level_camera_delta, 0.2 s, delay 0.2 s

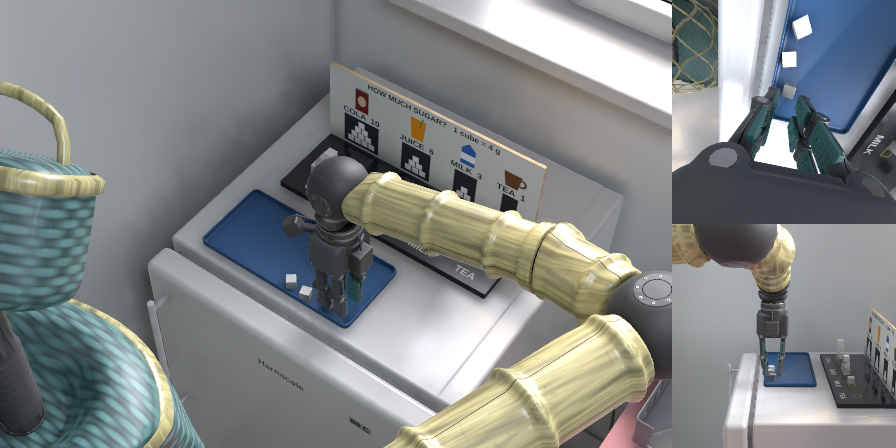R 1 1337 1009, 0 100 0, 63 0 78, 24. Base. Camera 2236, 0 76 65, 100 0 0

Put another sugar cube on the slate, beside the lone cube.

R499511501500500500500 B500500500
